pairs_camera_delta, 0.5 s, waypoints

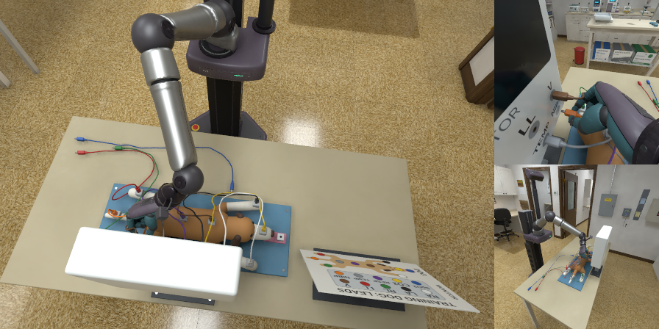R -290 201 855, -15 87 47, -98 -19 4, 2, tips 15 35 124, 17 58 126, 7 45 63, -10 43 56, -22 41 51. Base. Camera 1079, 5 -44 -90

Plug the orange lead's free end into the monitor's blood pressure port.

position x=+0 y=+11 z=-8 grip=-2 thumb thumb_x=+0 thumb_y=+14 thumb_z=-4 index index_x=+2 index_y=-15 index_z=-5 middle middle_x=+0 middle_y=+0 middle_z=+0 ring ring_x=+0 ring_y=+0 ring_z=+0 little little_x=+1 little_y=-1 little_z=+1 | base forward=+0 left=+0 turn_left=+0.0
